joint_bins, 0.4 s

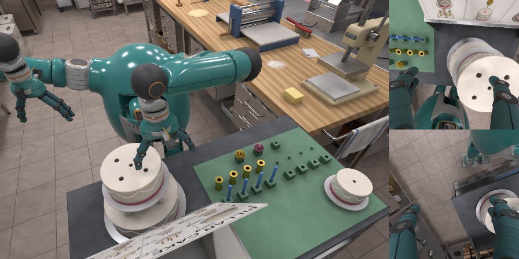R joints 108 96 -56 127 131 -107 -26, 261 -278 296, 0 0 -100, 0 100 0, 126, tips 0 -75 146, 12 74 147, -12 74 147. L joints 119 51 -77 83 -64 103 -9, 454 107 294, -1 2 -100, 35 -94 -2, 126, tips 0 76 144, 12 -74 146, -12 -76 145. Torso joints 486. Base. Camera 854 168 786, -71 4 -71, 8 100 -2

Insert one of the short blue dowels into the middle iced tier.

128 128 128 128 128 128 128 255 128 128 128 128 128 128 128 128 128 103 168 127 157 114 118 107 217 128 124 128 128 140 128 128 140 128 128 128 128 128
